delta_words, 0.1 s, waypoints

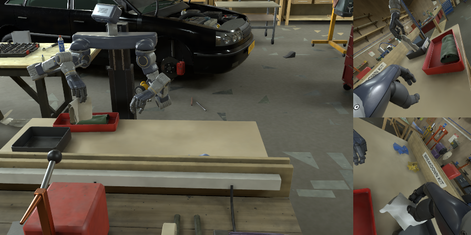R -510 692 1704, 0 100 0, 67 0 -74, 0, tips 15 40 123, 23 55 126, 5 54 125, -10 43 56, -22 42 51. L -238 817 1828, -28 94 -20, 77 34 54, 30, tips 15 -24 125, 24 -69 125, 6 -69 125, -10 -40 66, -21 -39 60. Base. Camera 1744, 0 43 90, 100 1 0

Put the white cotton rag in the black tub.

R left 17 up 1 near 4 cw 4 close 1t503521491i497487495m500489494r500499501l500500500 L right 0 open 1t500500500i500500500m500500500r500500500l500500500 B500500500
